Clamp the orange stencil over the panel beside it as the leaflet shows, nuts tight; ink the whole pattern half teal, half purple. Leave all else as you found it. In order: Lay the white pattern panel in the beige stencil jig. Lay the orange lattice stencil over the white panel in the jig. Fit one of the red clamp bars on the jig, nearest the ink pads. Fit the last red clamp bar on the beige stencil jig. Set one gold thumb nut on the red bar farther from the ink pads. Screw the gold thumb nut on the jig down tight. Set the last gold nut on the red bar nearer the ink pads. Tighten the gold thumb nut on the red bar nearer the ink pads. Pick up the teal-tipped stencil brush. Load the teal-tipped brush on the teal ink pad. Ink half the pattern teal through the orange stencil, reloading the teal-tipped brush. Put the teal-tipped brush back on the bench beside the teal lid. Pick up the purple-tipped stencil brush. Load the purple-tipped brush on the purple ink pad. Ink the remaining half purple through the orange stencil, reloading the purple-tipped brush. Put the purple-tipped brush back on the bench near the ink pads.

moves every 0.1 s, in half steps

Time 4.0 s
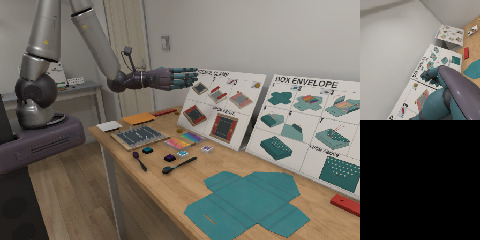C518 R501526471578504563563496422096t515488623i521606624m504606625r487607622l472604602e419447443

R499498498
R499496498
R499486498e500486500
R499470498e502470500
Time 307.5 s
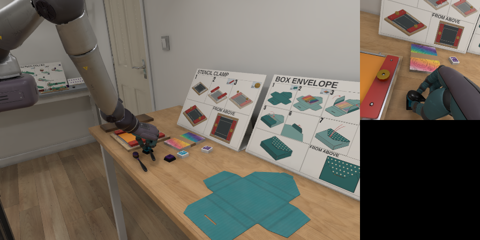C518 R461595465487592538595500532006t516531624i516559625m507545562r490542556l478542551e436475386

R499500496519500507500t500510497i502490497
R499500498512500503500t500503499i500497499
Rt500499500i500501500
Rt500497500i499503500
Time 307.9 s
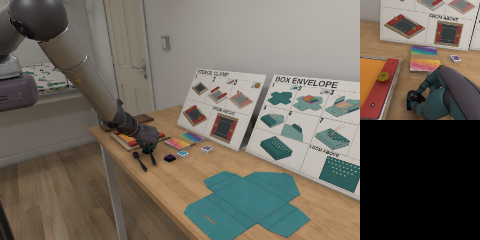C518 R461595464485588546595500532008t515530624i515561625m507545562r490542556l478542551e431481377

Rt501495500i500505500
Rt500493500i500508500m500499505r500500503l500498504
Rt500497500i500506500m500499504r500499504l500499503
Rm500499508r500498507l501498506
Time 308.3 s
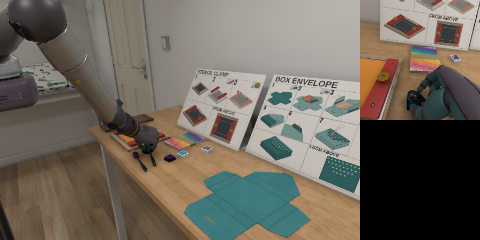C518 R461595464485588546595500532017t516524624i515568625m507544566r490542558l478540553e431482377

R498498501m500500506r500500504l501499503
R497496505m500500506r500500504l500500502
R496494509m500500502r500500502l500500502
R495494511m500500502
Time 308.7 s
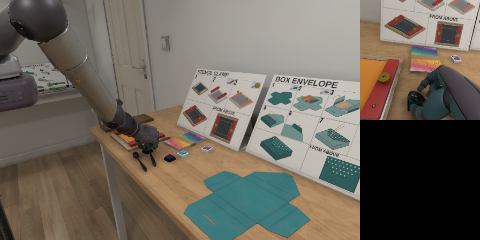C518 R461594465485588546595500532017t516525624i515569625m507543573r490541564l478540557e431481377

R495494511r500500502
Rr500500502l500500502
R497498505
Rr500499501l501500501
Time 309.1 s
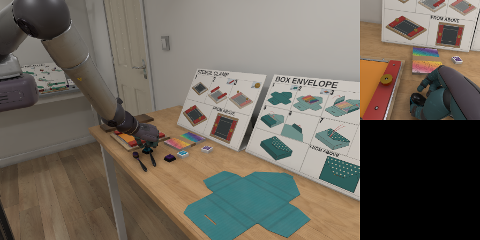C518 R460594467485588546595500532017t516525624i515569625m507543573r490541566l478539559e432480379

hold
hold
R497498497
R497498495
R498498493
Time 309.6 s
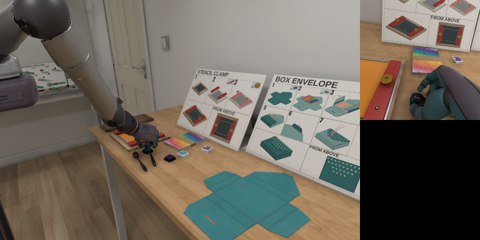C518 R460594466485588546595500532017t516525624i515569625m507543573r490540566l479539559e432480379

hold
R499498496
hold
hold
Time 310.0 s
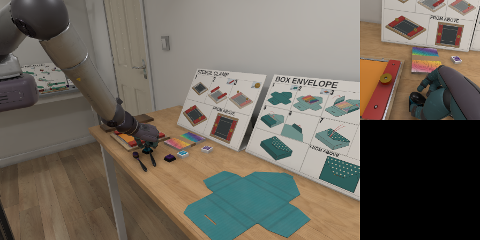C518 R460594466485588546595500532017t516525624i515569625m507543573r490540566l479539559e431480378

Rt499504500i500495500
hold
Ri500495500
Rt500504500i500494500
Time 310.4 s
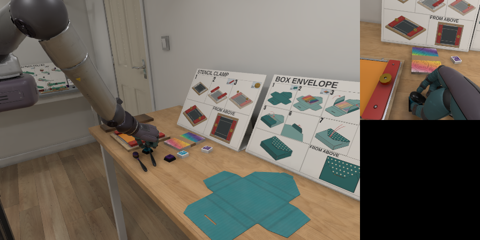C518 R460593466485588546595500532011t515528624i515565626m507543574r490540566l479539559e431480378

Ri500494500
Rt500501500i500497499
Rt500506498i501493497m500500499r500500498l500500499
Rt501512496i502488495m500500497r500500497l500500497
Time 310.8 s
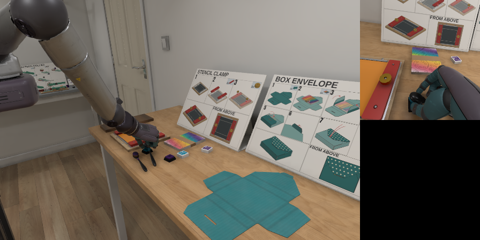C518 R460593466485588546595500532010t515528624i515562625m507544574r490540566l479539559e431480378

Rt501515496i502487496
Rm500500497r500500497l501500497
Rm500500497r500500497
Rm500500497l500500498
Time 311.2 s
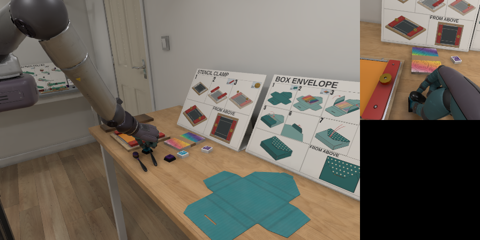C518 R460594466485588546595500532007t515530624i515561625m507544569r491540562l479540555e431480378

Rm500500497r500500497l500500498
hold
Rm500500497r500500497l500501498
hold
Rm500500497r499501498l500501498
R498494501496500499500
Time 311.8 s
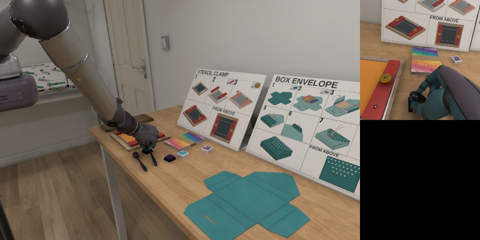C518 R460593466485588546595500532007t515530624i515561625m507544564r490540558l479541552e431480378

R498488501490500498500
R497476503483500494500t502512496m499501499r500501499l500501499
R497464505473500491500
R496452507466500489500
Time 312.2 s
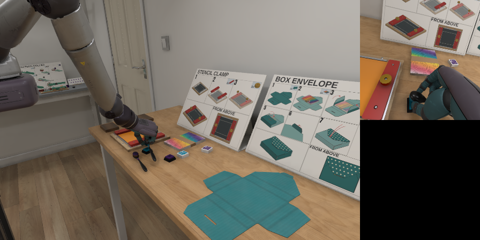C518 R460590466488593536595500532007t515530624i515561625m506545563r490541557l478542551e436470388

R497446512460500486500r500502499
R493446527460502486500
R489452545464506489500
R483462576471510493500
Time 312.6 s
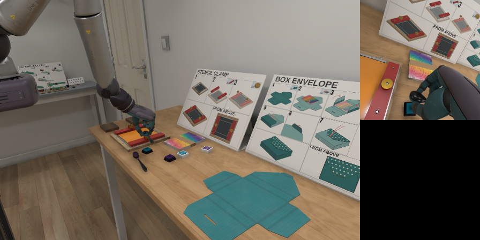C518 R459581470495599514595500530008t515530623i515561625m506545563r490543556l478542551e438450417

R477474599477514494500e473452691
R474484621481516495500e463474689
R471492631483518496500e452488682
R468498634484518496500e443498669
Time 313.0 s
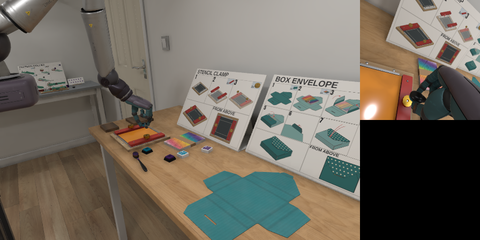C518 R456579490499600503598500520008t515530623i515561625m506545563r490543556l478542551e432443450

R468502634486518497500e441510652
R468514628486518499500e448528631
R470528618488518499500
R475548599490516499500
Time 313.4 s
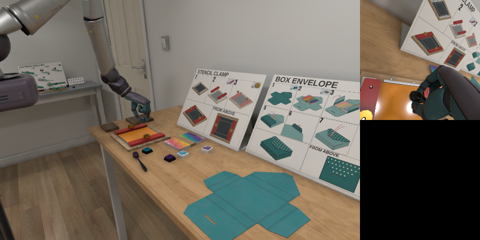C518 R451582512500600495599500510008t515531623i515561625m506545563r490543556l478542551e423447474

R480558580492512500500
R487558552494508499500
R492546531496504499500
R495530511
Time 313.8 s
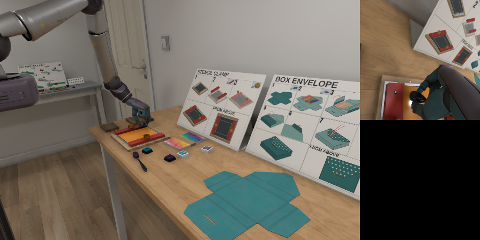C518 R449591521500600491600500505008t515531623i515561625m506545563r490543556l478542551e421459484

R497516503
hold
R500500498
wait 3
R501498496
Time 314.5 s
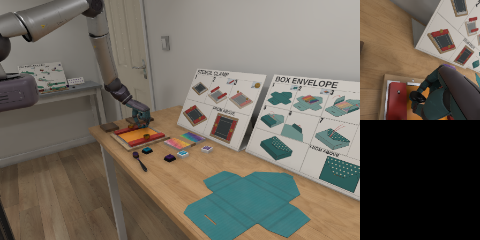C518 R448593522501600491600500505008t515531623i515561625m506545563r490543556l478542551e421461485

R501498494
hold
hold
hold
hold
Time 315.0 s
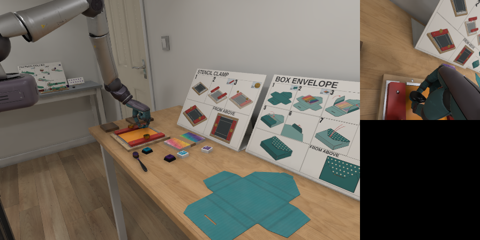C518 R449593522501600491600500505008t515531623i515561625m506545563r490543556l478542551e422461485

hold
R500500498
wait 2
R501500496
hold
R501502496
hold
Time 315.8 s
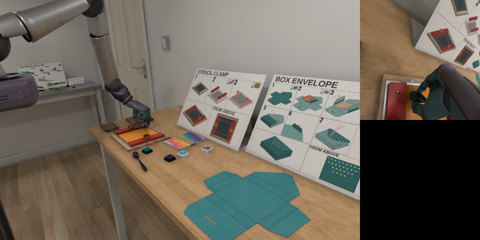C518 R449594522501600491600500505008t515531623i515561625m506545563r490543556l478542551e422461485

hold
R499500498
hold
R499500498
hold
R500502498
hold
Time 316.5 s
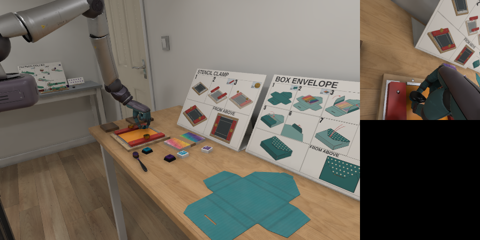C518 R449594522501600491600500505008t515531623i515561625m506545563r490543556l478542551e422462485

hold
R499500498
hold
R499502498
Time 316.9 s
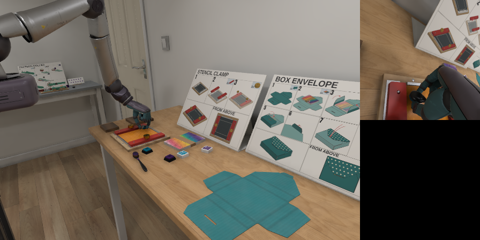C518 R449594522501600491600500505007t515531623i515561625m506545563r490543556l478542551e422462486

hold
R499498498
hold
hold
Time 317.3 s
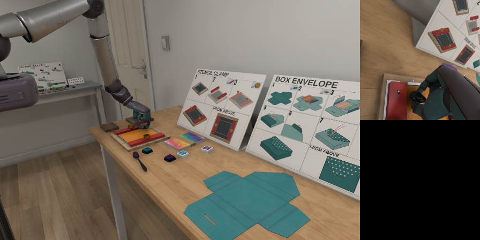C518 R449594522501600491600500505007t515531623i515561625m506545563r490543556l478542551e422462486

hold
R500498498
hold
hold
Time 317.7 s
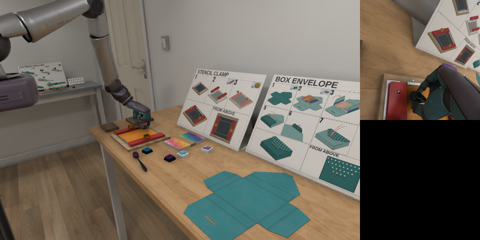C518 R449594522501600491600500505007t515531623i515561625m506545563r490543556l478542551e422462486

R490500498500498500500
R479502495500496500500
R457502481
R439500464500496500500
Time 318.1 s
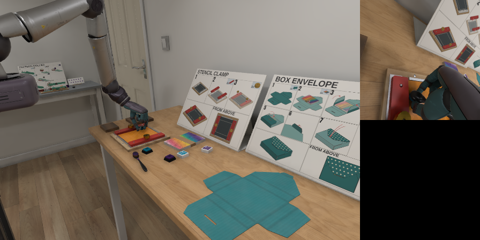C518 R445595520501600491600500507007t515531623i515561625m506545563r490543556l478542551e421461486

R423500452
R419498447
R417498444t500512497i502487496
R419498445
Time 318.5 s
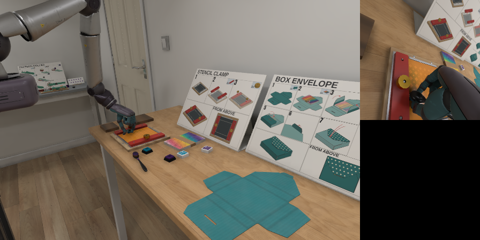C518 R431594511501600491600500508007t515531624i515561625m506545563r490543556l478542551e418459488

R439494456
R469488474500502500500
R516484500500506500500
R558486523500510500500
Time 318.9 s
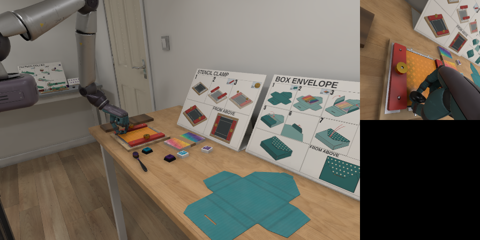C518 R427593508501600491600500506008t515530624i515561625m506545563r490543556l478542551e417458488

R588490537500512500500
R599494541500512500500
R598500543502512500500
R593506540502512500500e528528486
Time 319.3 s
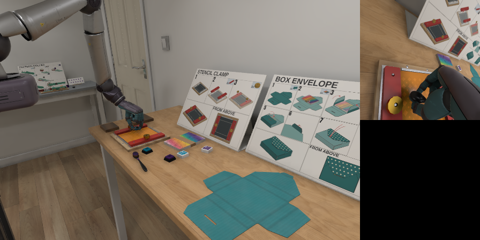C518 R444592516500600491600500499008t515530624i515561625m506545563r490543556l478542551e420458486

R569510530500510500500
R540514514500506500500
R508510500
R486504488
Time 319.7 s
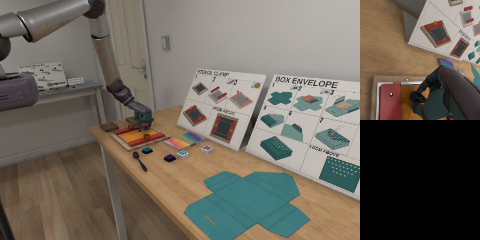C518 R450595518499600491600500495007t515530624i515561625m506545563r490543556l478542551e423462485

R463500474
R442500461
R426500450
R419500445
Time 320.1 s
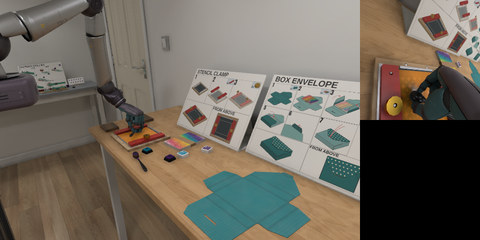C518 R440595512500600491600500495007t515530624i515561625m506545563r490543556l478542551e421460486

R418498442
R417498444
R439494456500502500500
R469488474500504500500
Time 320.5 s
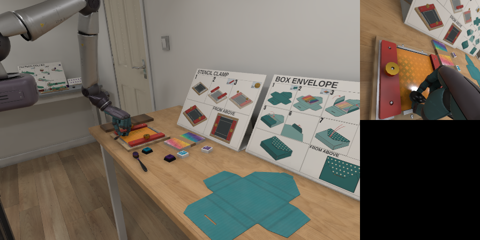C518 R428594503500600492600500494007t515530624i515561625m506545563r490543556l478542551e418459488

R518484501500508500500
R559486521500510500500
R588490537500514500500
R599494541500514500500
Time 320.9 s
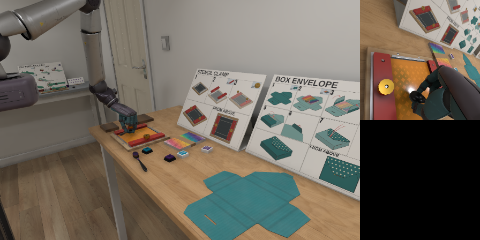C518 R438592507499600491599500488007t514530624i515561625m506545563r490543556l478542551e419457486

R598500543500514502500
R595506540500512500500
R569510528500510500500
R538514514
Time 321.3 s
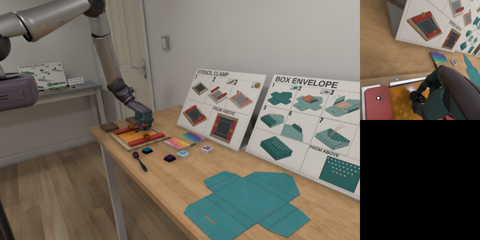C518 R452593514498600491598500481007t514530624i515561625m506545563r490543556l478542551e423461484

R508510500
R488504489
R465500475
R442500461
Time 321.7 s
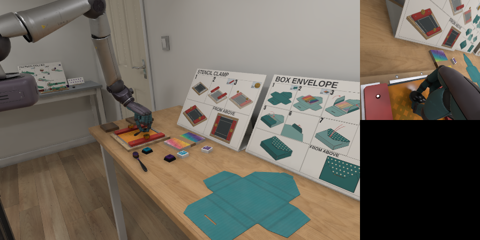C518 R450595512498600491598500480007t514530624i515561625m506545563r490543556l478542551e423462484

R426500448e489486503
R417500444
R415498444
R417498444
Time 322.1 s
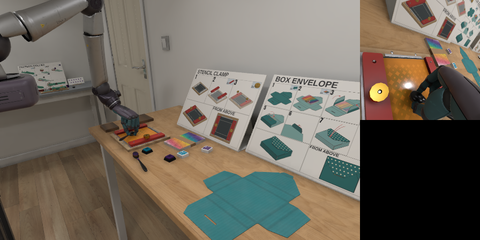C518 R436595503498600491598500480007t514530624i515561625m506545563r490543556l478542551e421459485

R438494458
R468488480500498500500t502512497i502488496
R509484513500496500500
R546486540500492500500
